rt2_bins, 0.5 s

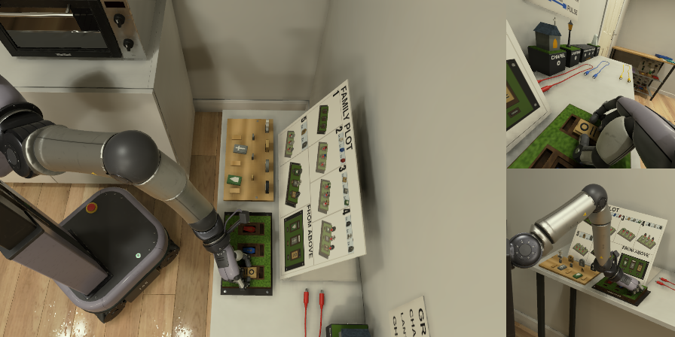R 225 -608 23, 38 -44 -82, -75 -66 1, 12, tips 14 22 91, 14 56 92, 6 37 56, -8 35 49. Base. Camera 65 -764 1065, 32 30 -90, 68 -74 0

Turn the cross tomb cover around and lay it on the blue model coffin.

0 127 134 135 130 128 130 192 127 123 128 127 133 128 128 128 133 128 127 133 128 128 128
